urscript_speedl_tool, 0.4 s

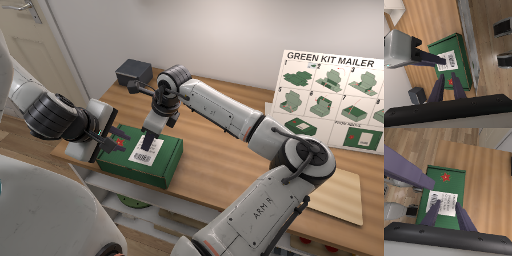R -132 549 442, -36 93 11, 30 0 95, 47. L -194 499 393, 17 87 46, -37 49 -79, 22. Base. Camera 647, 0 75 67, 100 0 0

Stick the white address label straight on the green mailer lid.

speedl(in_tool([-0.011, -0.080, 0.025, 0.00, 0.01, 0.00]), a=5) # right
rq_move(212) # right
speedl(in_tool([-0.241, -0.050, -0.033, -0.45, 0.12, 0.51]), a=5) # left
rq_move(96) # left
set_base([0.000, 0.000, 0.000])
